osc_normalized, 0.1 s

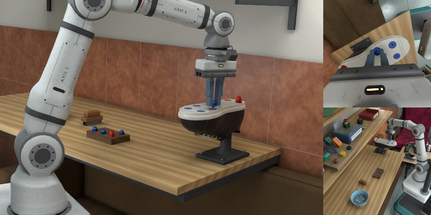R 548 -84 198, -1 0 -100, -100 9 1, 16. Base. Camera -330 -1206 478, 52 83 -21, 85 -52 4

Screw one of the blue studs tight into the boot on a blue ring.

[-0.002, 0.002, -0.014, 0.000, 0.000, 0.000, 1.00, 0.000, 0.000, 0.000]
